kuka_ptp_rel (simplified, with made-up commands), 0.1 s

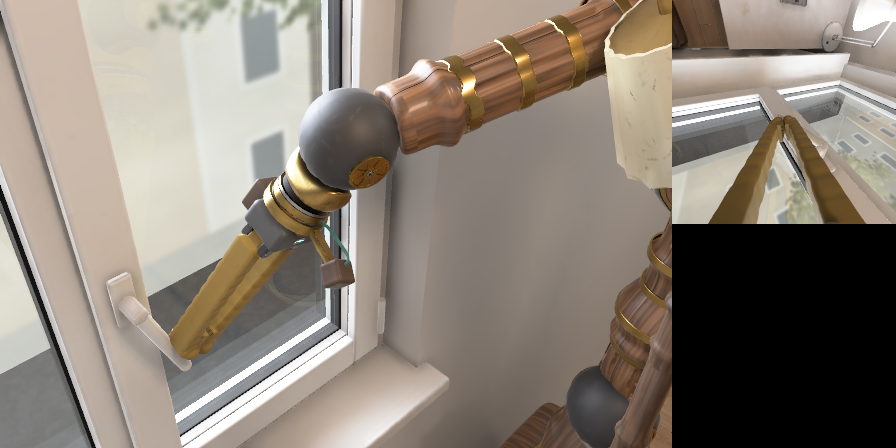R joints -68 -9 112 -16 45 71, 328 583 1292, 38 41 -83, -17 91 38, 0. Camera -187 832 1865, 59 -54 -60, -68 -73 0

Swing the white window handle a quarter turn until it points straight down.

PTP_REL {A1 -0.11, A2 0.17, A3 -0.15, A4 -0.09, A5 0.01, A6 0.16}
GRIP(0.4)
